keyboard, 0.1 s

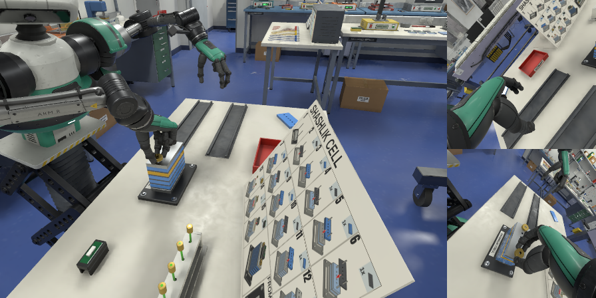R -166 372 544, 0 100 -1, 32 1 95, 17, tips 15 32 124, 24 63 125, 6 64 125, -10 43 56, -22 42 51. L -40 312 913, 0 100 -1, -84 1 54, 77, tips 15 -1 124, 24 -93 126, 6 -93 125, -10 -40 66, -21 -39 60. Base. Camera 496, 0 54 84, 100 0 0

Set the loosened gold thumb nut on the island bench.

R> d1 q12 x15
